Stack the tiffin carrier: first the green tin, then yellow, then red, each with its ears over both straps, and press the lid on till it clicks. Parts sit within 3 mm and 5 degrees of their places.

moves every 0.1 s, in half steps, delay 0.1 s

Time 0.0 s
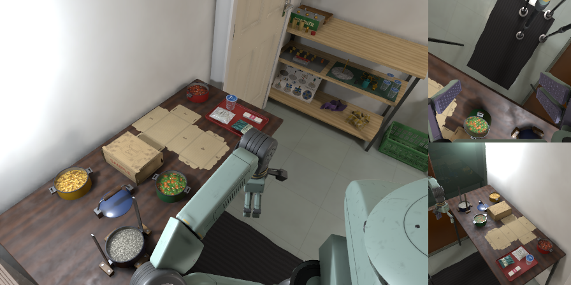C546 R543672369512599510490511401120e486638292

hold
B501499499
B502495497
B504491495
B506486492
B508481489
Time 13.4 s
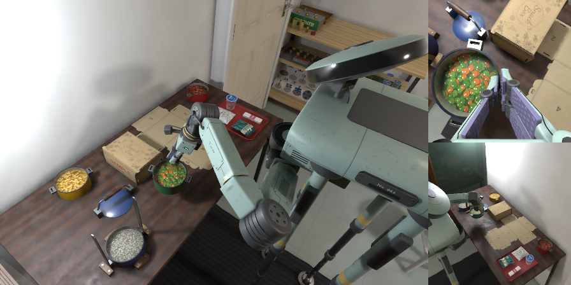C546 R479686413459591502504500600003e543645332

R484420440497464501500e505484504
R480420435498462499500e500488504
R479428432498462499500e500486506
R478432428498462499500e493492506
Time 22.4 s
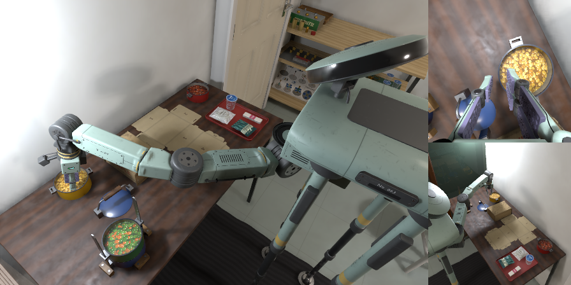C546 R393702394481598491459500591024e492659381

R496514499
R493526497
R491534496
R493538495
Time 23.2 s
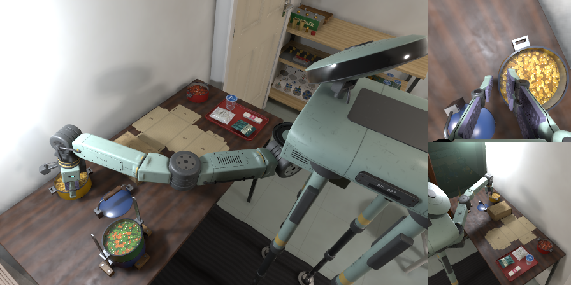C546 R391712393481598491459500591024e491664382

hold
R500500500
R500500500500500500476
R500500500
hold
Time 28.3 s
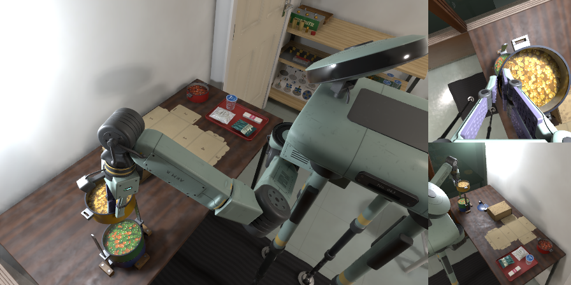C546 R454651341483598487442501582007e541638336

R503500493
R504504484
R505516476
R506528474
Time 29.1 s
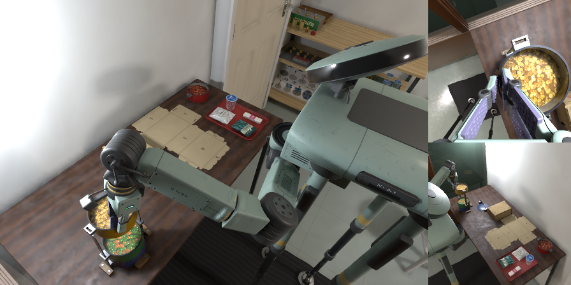C546 R455661336483598487442501582007e545641333

R502522501
R502514501
R500508500
R500504500
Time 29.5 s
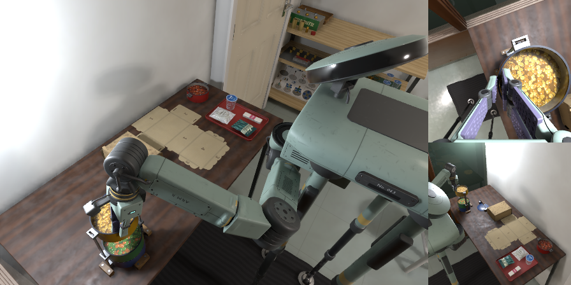C546 R455666336483598487442501582007e547643331

hold
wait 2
R500506500
R500518500
R500534500
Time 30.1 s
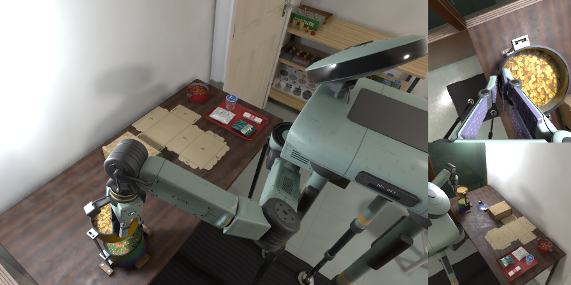C546 R455667336483598487442501582007e547644331

R500544500
R500552500
R500556500
R500554500
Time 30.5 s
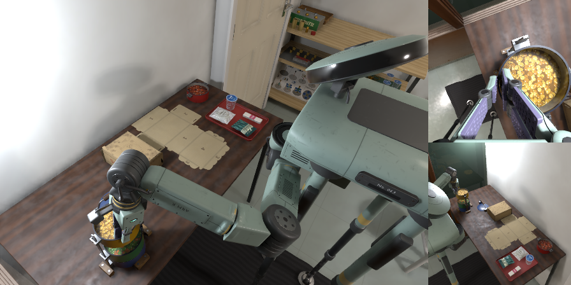C546 R455675336483598487442501582007e548649328

R502548501
R502534501
R500522500
R500512500
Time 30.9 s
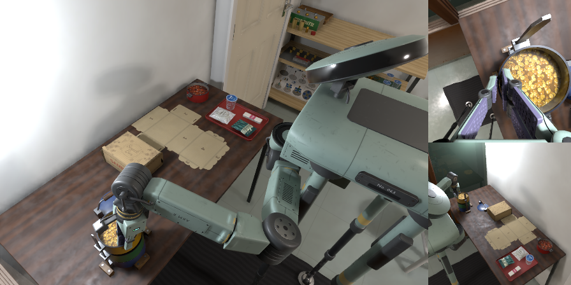C546 R455687336483598487442501582007e550654326

R500506500
hold
hold
R500500500500500500517
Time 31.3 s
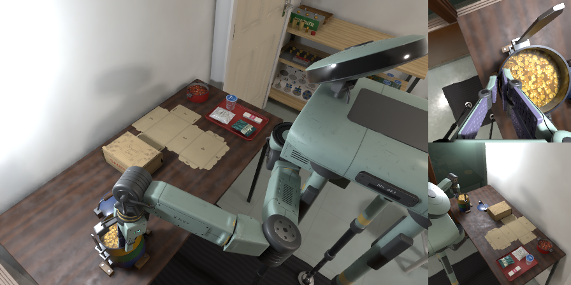C546 R455689336483598487442501582007e550655326

hold
hold
hold
hold
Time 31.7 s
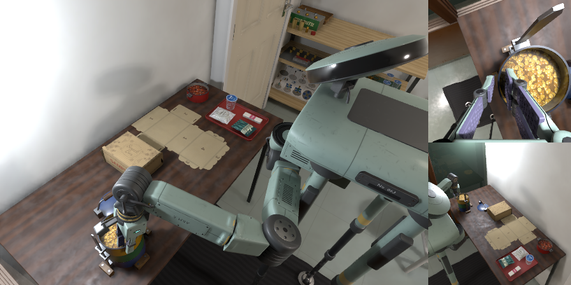C546 R455689336483598487442501582023e550655326

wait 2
R501494503
R503484503
R507468505
R510452508
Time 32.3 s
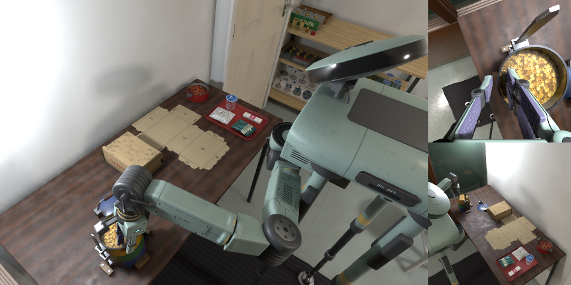C546 R455688336483598487442501582024e550654326

R517436513
R523424517
R530414522
R533412525
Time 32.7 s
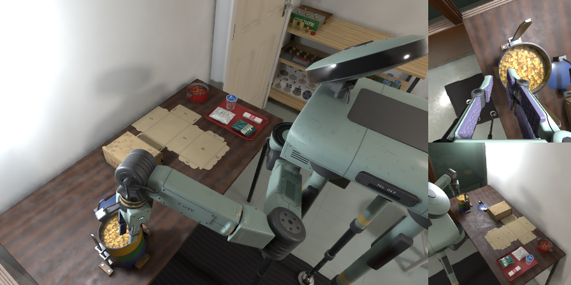C546 R458675339483598487442501582024e551647328

R531416525
R528428521e498476510
R520452516e490496505
R512470509e487504501
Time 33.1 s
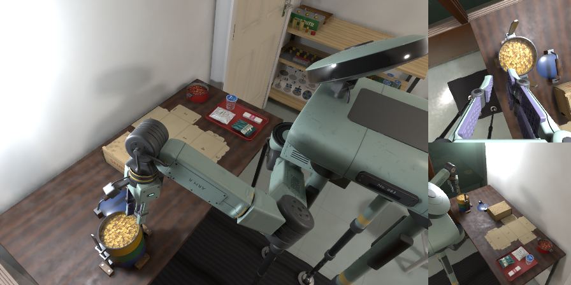C546 R465657344483598487442500582024e553639330

R503488503e491502501
R502496501e493500502
hold
hold
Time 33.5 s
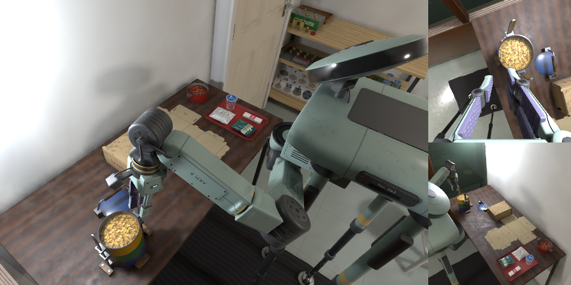C546 R467653345483598487442501582024e551640331

hold
Re490512498
Re484522496
hold
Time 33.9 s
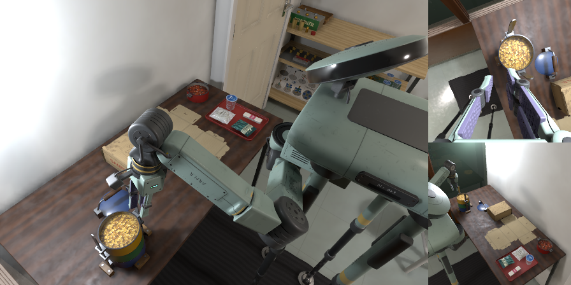C546 R467653345483598487442501582024e551641331

hold
hold
B500499500
B499495500
B497488500
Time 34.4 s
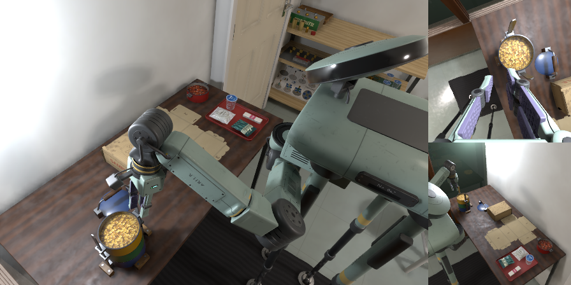C546 R467653345483598487442501582024e549643330

B495480499
B493473499
B492468499
B491464499
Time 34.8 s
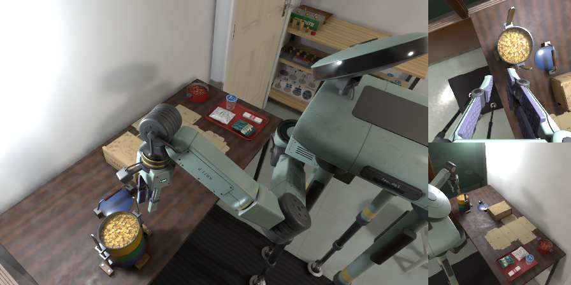C546 R471653349483598488442501582024e555643336

B491462499
B490460499
B490459499
B490459499
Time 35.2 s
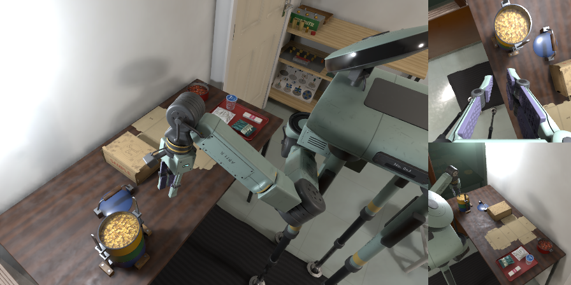C546 R483653361483598487443501582024e567643347

B490461499
B491465499
B492470499
B494475499
